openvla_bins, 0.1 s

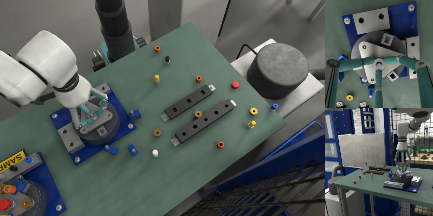R -213 21 700, 0 39 92, 12 -91 39, 22, tips 0 -17 199, 15 9 199, -16 9 199. Base. Camera 742, -1 -41 -91

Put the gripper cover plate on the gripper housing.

128 130 131 128 128 128 12 128 128 128 128 128 128 128 128 128 128 128 128
